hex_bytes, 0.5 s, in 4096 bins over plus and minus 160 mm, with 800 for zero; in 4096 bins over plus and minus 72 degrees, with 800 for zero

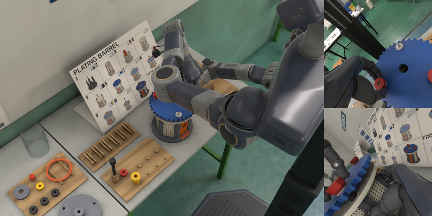R 82 1246 1016, -25 14 -96, -97 0 25, 87, tips 15 -8 124, 21 94 125, 4 94 126, -13 94 122, -28 91 108. L 119 1152 1010, 1 100 0, -60 0 80, 24, tips 17 -27 124, 24 -65 125, 6 -67 126, -10 -42 56, -22 -41 51. Base. Camera 1331, 2 78 62, 100 -2 0

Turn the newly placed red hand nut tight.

80080080080080080040A80080080080080080080080080080080080080080080080180A7FC7F5804804A307FC8378038027BC8077FF7CF8017FA81585380181383D800800800
